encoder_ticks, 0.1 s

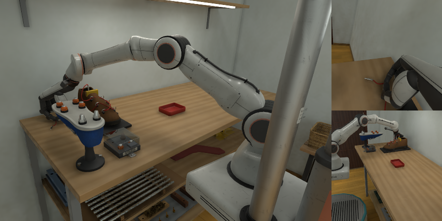R joints -28 54 54 7 44 -40, 766 451 5, 0 0 -100, 69 72 0, 0, tips 24 54 155, 27 71 156, 9 64 91, -14 60 81, -31 58 74. Torso joints 390. Base. Camera -253 597 445, 75 -55 -37, -58 -82 4
1726,2664,2657,2124,2548,1590,0,24,54,155,27,71,156,9,64,91,-14,60,81,-31,58,74,390,0,0,2048

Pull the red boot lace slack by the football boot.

1731,2669,2655,2129,2545,1583,0,24,58,153,28,66,154,9,64,90,-14,60,81,-30,58,74,390,0,0,2048
